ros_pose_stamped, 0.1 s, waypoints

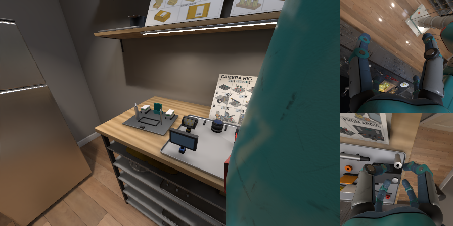R -168 -759 137, 0 -1 -100, -87 49 0, 42, tips 0 -27 123, 28 0 123, 0 28 123, -27 0 123. L 323 424 628, 0 0 -100, 0 -100 0, 126, tips 0 73 123, 73 0 123, 0 -73 123, -73 0 123. Base. Head -55 28. Camera 127 -75 388, 51 -72 -47, -82 -57 0
right_pose: {position: {x: -0.1677, y: -0.7586, z: 0.1372}, orientation: {x: 0.504, y: -0.864, z: 0.002, w: 0.001}}
right_gripper: {position: 0.0416}
right_thumb: {thumb_x: 0.0000, thumb_y: -0.0274, thumb_z: 0.1235}
right_index: {index_x: 0.0275, index_y: 0.0000, index_z: 0.1234}
right_middle: {middle_x: 0.0000, middle_y: 0.0277, middle_z: 0.1231}
right_ring: {ring_x: -0.0274, ring_y: 0.0000, ring_z: 0.1233}
left_pose: {position: {x: 0.3228, y: 0.4243, z: 0.6276}, orientation: {x: 1.000, y: 0.000, z: 0.001, w: 0.001}}
left_gripper: {position: 0.1261}
left_thumb: {thumb_x: 0.0000, thumb_y: 0.0727, thumb_z: 0.1231}
left_index: {index_x: 0.0728, index_y: 0.0000, index_z: 0.1231}
left_middle: {middle_x: 0.0000, middle_y: -0.0728, middle_z: 0.1231}
left_ring: {ring_x: -0.0728, ring_y: 0.0000, ring_z: 0.1231}
base: {forward: 0.0000, left: 0.0000, turn_left: 0.000}
head: {pan: -0.960, tilt: 0.490}

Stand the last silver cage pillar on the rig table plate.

right_pose: {position: {x: -0.1734, y: -0.7604, z: 0.1306}, orientation: {x: 0.495, y: -0.869, z: 0.000, w: 0.004}}
right_gripper: {position: 0.0419}
right_index: {index_x: 0.0276, index_y: 0.0000, index_z: 0.1234}
right_middle: {middle_x: 0.0000, middle_y: 0.0276, middle_z: 0.1230}
right_ring: {ring_x: -0.0275, ring_y: 0.0000, ring_z: 0.1233}
left_pose: {position: {x: 0.3237, y: 0.4245, z: 0.6273}, orientation: {x: 1.000, y: 0.000, z: 0.000, w: 0.000}}
head: {pan: -0.950, tilt: 0.489}
